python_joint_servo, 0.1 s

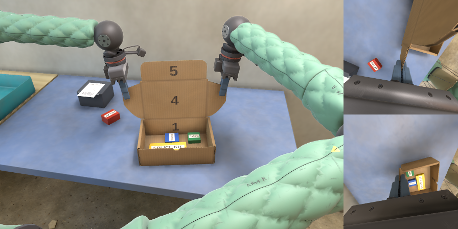R joints 117 55 -108 96 113 -90 -68, 790 -354 983, -5 13 -99, -95 -30 1, 2. L joints 115 28 -100 108 111 -78 10, 680 -46 983, 4 -13 -99, -93 -38 1, 2. Torso joints 463. Camera -32 -470 1466, 77 28 -57, 32 -95 -3
right.servo_j([2.050, 0.953, -1.887, 1.668, 1.976, -1.577, -1.191])
right.gripper.move(0.002)
left.servo_j([2.013, 0.489, -1.737, 1.892, 1.932, -1.358, 0.176])
left.gripper.move(0.002)
torso.move(0.463)

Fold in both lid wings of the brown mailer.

right.servo_j([2.072, 0.972, -1.908, 1.697, 1.974, -1.549, -1.021])
right.gripper.move(0.000)
left.servo_j([2.040, 0.478, -1.762, 1.909, 1.927, -1.336, 0.360])
left.gripper.move(0.000)
torso.move(0.465)
